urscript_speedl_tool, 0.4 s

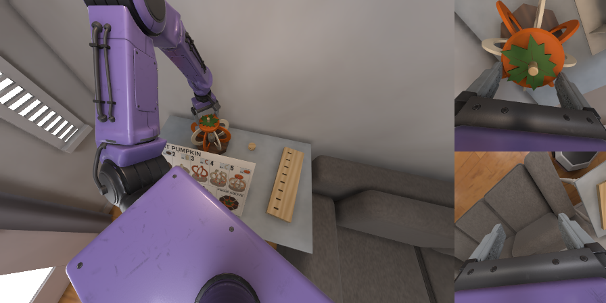R 564 241 -263, 0 100 0, -77 0 64, 94. L -99 557 512, 0 100 0, -86 0 -51, 93. Base. Head 40 60. Camera 762, 0 87 50, 100 0 0

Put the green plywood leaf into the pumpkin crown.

speedl(in_tool([0.000, 0.000, 0.000, 0.00, 0.00, 0.00]), a=5) # right
rq_move(0) # right
speedl(in_tool([-0.005, -0.001, -0.039, 0.00, 0.00, 0.00]), a=5) # left
rq_move(1) # left
set_base([0.000, 0.000, 0.000])
set_head([0.00, 0.00])
